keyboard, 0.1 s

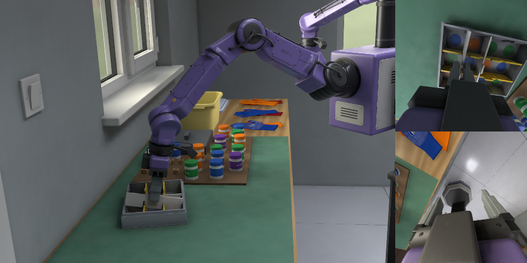R 448 363 2032, 0 100 0, 83 0 56, 94. L -145 537 1250, -20 98 -2, -7 1 100, 13. Base. Camera 604, -1 28 96, 100 5 0

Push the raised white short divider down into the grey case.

L> x13
